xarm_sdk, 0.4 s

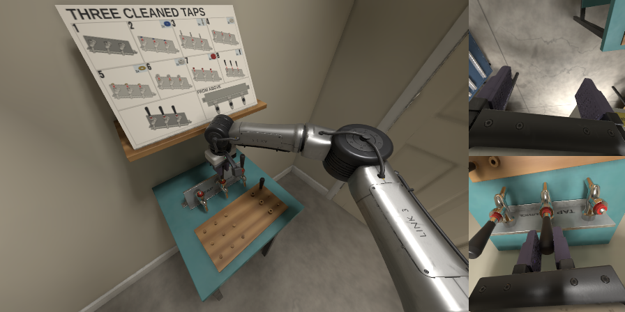R 618 -105 990, 7 2 -100, -40 92 -1, 21. L 356 353 1175, 0 0 -100, 0 -100 0, 94. Base. Head -19 44. Camera 238 -27 1424, 68 -23 -69, -32 -95 0
right.set_servo_cartesian([617.7, -105.4, 990.4, -179.6, 4.0, -156.7])
right.set_gripper_position(186)
left.set_servo_cartesian([356.4, 353.2, 1174.9, -180.0, 0.0, 0.1])
left.set_gripper_position(850)
base.move(0.0, 0.0, 0.0)
head.move(-18.8, 43.9)

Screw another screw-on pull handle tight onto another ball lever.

right.set_servo_cartesian([618.3, -105.7, 989.4, -179.6, 4.0, -157.2])
right.set_gripper_position(304)
left.set_servo_cartesian([356.5, 353.1, 1174.9, -180.0, 0.0, 0.1])
base.move(0.0, 0.1, 0.0)
